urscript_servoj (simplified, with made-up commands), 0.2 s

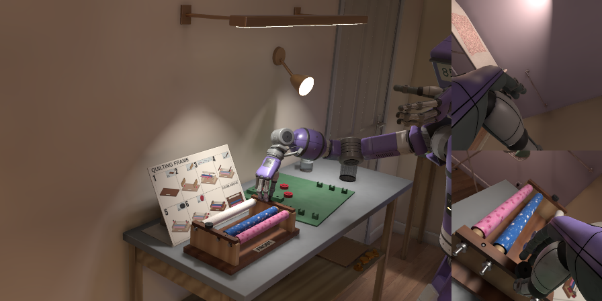R joints 74 33 -38 63 73 -76 -37, 609 -213 121, 0 0 -100, 64 77 0, 29, tips 15 24 125, 24 69 126, 6 69 125, -10 40 66. L joints 34 123 24 132 -112 69 1, 407 301 589, 96 -27 0, -26 -93 28, 96, tips 15 12 123, 21 -106 124, 4 -106 125, -13 -107 122. Torso joints 515. Base. Camera 917 1402 805, -9 -95 -30, -100 8 4
right: servoj([1.2882, 0.5675, -0.6630, 1.1000, 1.2723, -1.3294, -0.6416])
right: rq_move(177)
right: set_thumb([0.015, 0.024, 0.125])
right: set_index([0.024, 0.069, 0.126])
right: set_middle([0.006, 0.069, 0.125])
right: set_ring([-0.010, 0.040, 0.066])
left: servoj([0.5909, 2.1508, 0.4120, 2.3055, -1.9543, 1.2070, 0.0146])
left: rq_move(0)
left: set_thumb([0.015, 0.012, 0.123])
left: set_index([0.021, -0.106, 0.124])
left: set_middle([0.004, -0.106, 0.125])
left: set_ring([-0.013, -0.107, 0.122])
set_torso([0.515])
set_base([0.000, 0.000, 0.0000])

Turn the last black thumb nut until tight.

right: servoj([1.2874, 0.5680, -0.6633, 1.1019, 1.2704, -1.3283, -0.6386])
right: rq_move(236)
right: set_thumb([0.015, 0.031, 0.125])
right: set_index([0.024, 0.063, 0.126])
right: set_middle([0.006, 0.064, 0.125])
